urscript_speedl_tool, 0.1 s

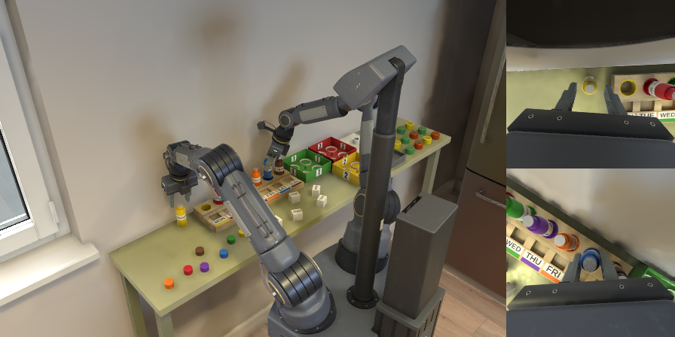R 35 959 1566, -37 93 8, 22 0 98, 32. L -272 948 1328, -14 97 22, 84 0 54, 49. Camera 1053, -1 53 85, 100 2 0

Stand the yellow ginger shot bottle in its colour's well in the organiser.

speedl(in_tool([-0.023, 0.001, 0.052, 0.00, 0.00, 0.00]), a=5) # right
rq_move(189) # right
speedl(in_tool([-0.027, -0.002, 0.089, 0.00, 0.00, 0.00]), a=5) # left
rq_move(142) # left
